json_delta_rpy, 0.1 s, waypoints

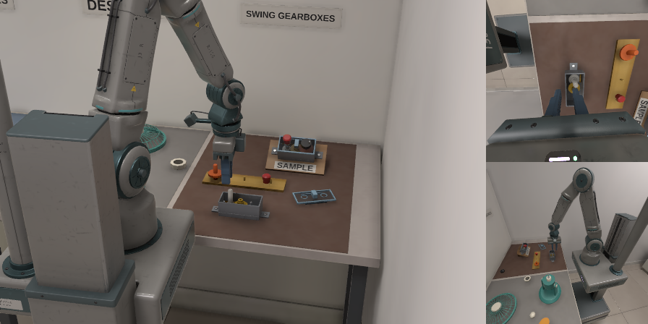R 324 -175 119, 1 -1 -100, 100 2 1, 22. Base. Camera -931 -413 856, 87 14 -48, 16 -99 0

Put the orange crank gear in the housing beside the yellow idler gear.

{"arm": {"position": {"x": 41.3, "y": 12.6, "z": 0.3}, "rotation": {"roll": 0.1, "pitch": -0.3, "yaw": 0.5}}}
